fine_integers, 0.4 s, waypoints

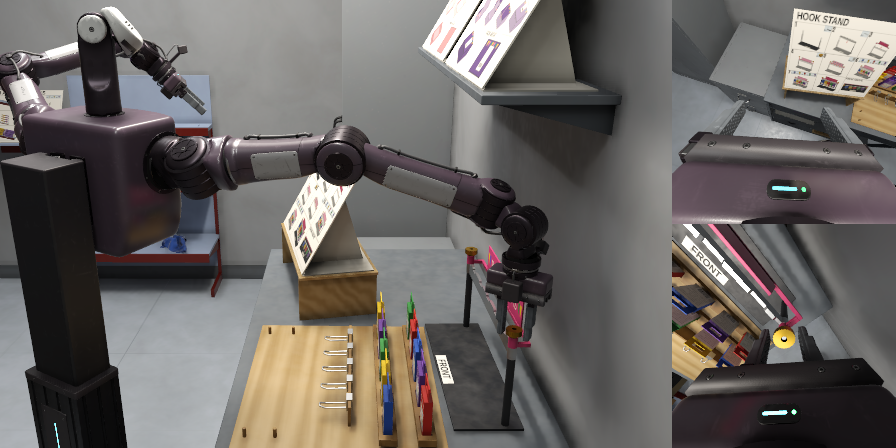R 259 -832 220, 0 0 -100, -6 -100 0, 40. L 587 220 511, 48 -50 -72, -72 -69 0, 110. Base. Camera -864 -1111 827, 81 48 -33, 51 -86 0
25905,-83176,21995,-31398,993,41,4015,58681,22021,51069,24557,-10453,9956,11000,0,0,0

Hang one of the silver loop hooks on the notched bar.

25929,-82742,24376,-31537,1249,-20,4015,58650,22041,51083,24555,-10455,9971,11000,17,8,1
